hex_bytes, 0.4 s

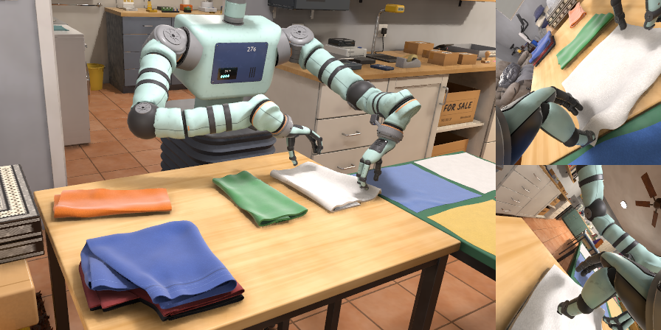R 187 451 1218, 35 94 5, 81 -33 49, 61, tips 12 3 104, 18 76 105, 3 77 105. L 343 470 1113, 11 99 9, 74 -15 66, 40, tips 12 -13 104, 18 -66 106, 4 -66 105. Base. Camera 1311, 2 37 93, 100 -6 0

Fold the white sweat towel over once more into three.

7FD85B7C09C689282A5B28088108017FF7D48008007C480085177B6E48C27F189C7C8800800800800800800800800800800800800
